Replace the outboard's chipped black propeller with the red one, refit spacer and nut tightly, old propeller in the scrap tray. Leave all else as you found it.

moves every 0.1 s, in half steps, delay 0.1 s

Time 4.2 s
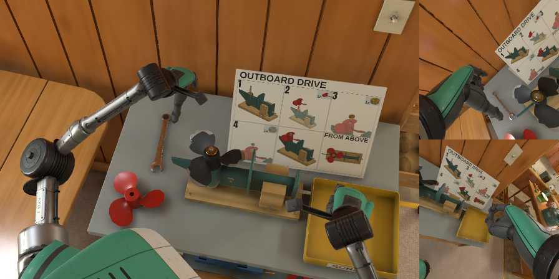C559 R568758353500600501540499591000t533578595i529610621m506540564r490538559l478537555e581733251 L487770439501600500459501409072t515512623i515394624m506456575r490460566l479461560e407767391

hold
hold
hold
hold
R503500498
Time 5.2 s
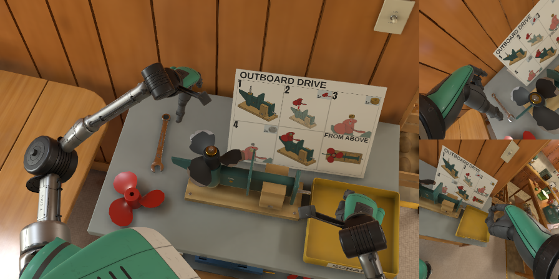C559 R572758350497600503541498591000t533578595i529610621m506540564r490538559l478537555e581737247 L488770439501600500458501409072t515512623i515394624m506456575r490460566l479461560e409767393

R530510491507492510500e513550484
R528514495510490510500e514556488
R522520499511486512500e515564494
R513522508511480512500e517564503
R503524518510474510500e520564518
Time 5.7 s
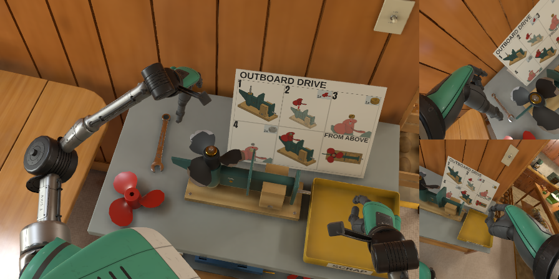C559 R579762349486598511532494595000t533578595i529610621m506540564r490538559l478537555e584751244 L488770439501600500458501409072t515512623i515394624m506456575r490460566l479461560e409767393

R490524527511470509500e521558527
R478522538512468506500e521558537
R463520545512464504500e521552551
R452516551512462499500e519538558
R443512555511460495500e516524565
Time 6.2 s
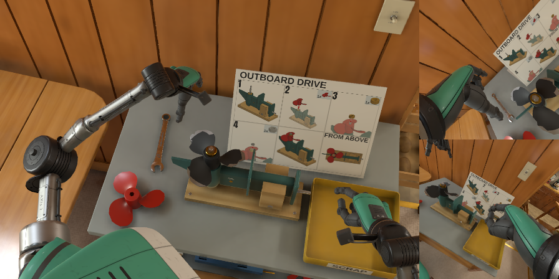C559 R573768358476596515504486599000t533578595i529610621m506540564r490538559l478537555e589766252 L488770439501600500458501409072t515512623i515394624m506456575r490460566l479461560e408767393

R437508554510460493500e513514567
R432504553509460491500e510504566
R432504545508462487500e506496561
R435502540507466485500e504488561
R441500534507470485500e501484553
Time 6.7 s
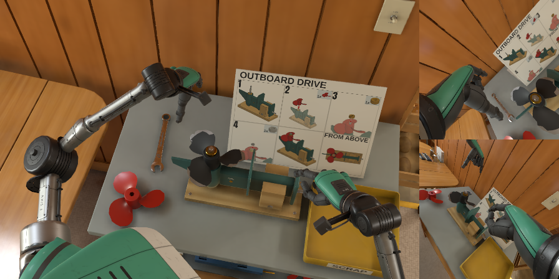C559 R557770371480597514468480593000t533578595i529610621m506540564r490538559l478537555e592769270 L488770439501600500458501409072t515512623i515394624m506456575r490460566l479461560e409767393

R447500530507472485500e499482547
R456500524505476487500e498480538
R465502517504482488500e498484528
R475500510503488490500e498488518
R485500506501494494500e498490511
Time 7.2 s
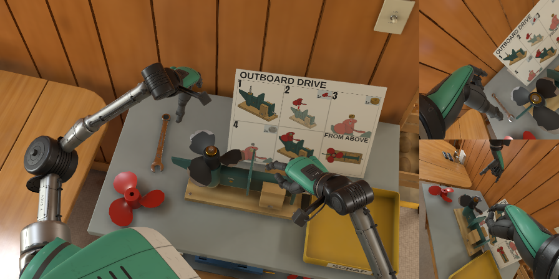C559 R546770378489598514447482583000t533578595i529610621m506540564r490538559l478537555e592765281 L488770439501600500458501409072t515512623i515394624m506456575r490460566l479461560e409767393

R494500502500498497500
hold
R499500498
hold
hold
hold
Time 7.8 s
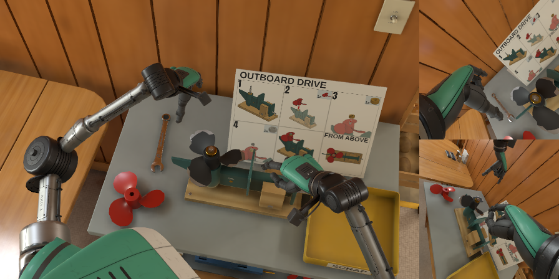C559 R544770378491598514445483582000t533578595i529610621m506540564r490538559l478537555e592763283 L488770439501600500458501409072t515512623i515394624m506456575r490460566l479461560e409767393

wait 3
L481508511502510499500t500496501i500503501
L461516525502522499500t500491502i500509502
R499498498 L444522535500530497500t500489501i500511501
R497500502500498500500 L436526538499534496500t500488499i500512499
R490506517500494500500 L433528540501536494500t500490496i500511493
